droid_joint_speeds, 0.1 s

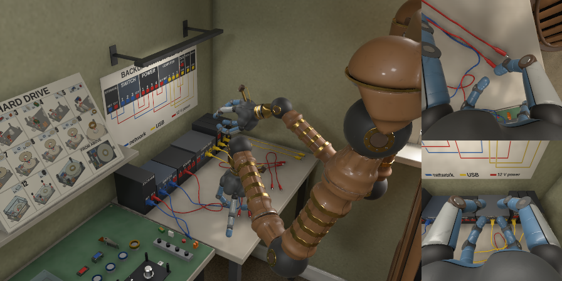R joints 87 -1 -78 121 9 -55 126, 753 -307 250, 92 -1 -40, -29 -70 -65, 43, tips 0 -31 179, 31 0 179, 0 32 179, -31 0 179. L joints 16 16 -56 103 16 -105 61, 537 -56 38, 5 -10 -99, -96 -28 -2, 22, tips 0 20 163, 144 0 160, 0 -21 163, -143 0 160. Torso joints 457. Base. Camera -13 1035 1011, 45 -74 -49, -85 -52 0

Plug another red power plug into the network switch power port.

[0.00, -0.01, 0.00, 0.00, 0.00, 0.00, -0.01, 0.78, 0.000, 0.000, 0.000, 0.000, 0.000, 0.000, 0.000, 0.000, 0.000, 0.000, 0.000, 0.000, -0.15, 0.10, -0.01, -0.28, 0.04, 0.06, 0.04, 0.89, 0.000, 0.000, 0.000, 0.000, 0.000, 0.000, 0.000, 0.000, 0.000, 0.000, 0.000, 0.000, 0.000, 0.000, 0.000, 0.00]
